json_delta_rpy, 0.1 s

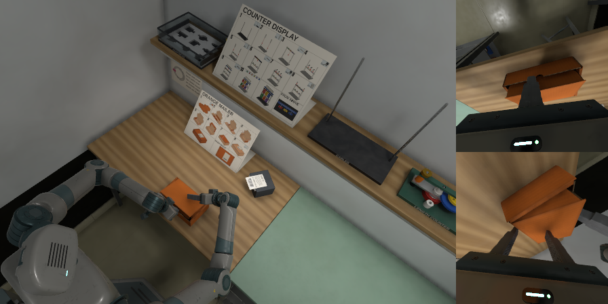R 669 55 893, -7 71 -70, -77 41 48, 74. L 541 73 897, 40 -5 -92, 13 99 0, 0. Base. Camera 145 -397 2308, 49 30 -82, 64 -76 11

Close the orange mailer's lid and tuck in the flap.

{"right": {"position": {"x": 0.8, "y": 0.1, "z": -0.7}, "grip": 0.57}, "left": {"position": {"x": -2.6, "y": 0.0, "z": 3.1}}}
